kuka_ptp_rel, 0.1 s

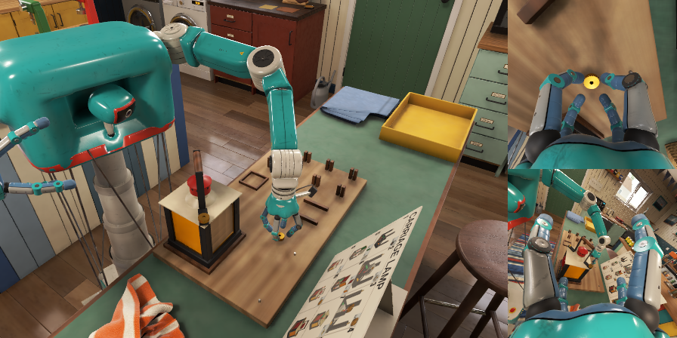R joints 35 45 5 103 128 -80 62, 416 -215 1273, -4 100 -7, 97 2 -26, 126, tips 0 -73 123, 72 0 123, 0 72 123, -72 0 123. L joints 85 37 -104 64 -73 59 65, 569 215 915, 4 -4 -100, 90 45 1, 37, tips 0 25 123, 25 0 123, 0 -25 123, -25 0 123. Torso joints 530. Camera 1014 -299 1628, -59 54 -60, 67 74 2

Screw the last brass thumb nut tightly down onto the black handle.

L: PTP_REL {A1 -0.56, A2 -0.44, A3 -0.07, A4 -0.65, A5 -0.13, A6 -0.37, A7 -0.24}
L: GRIP(37.0)
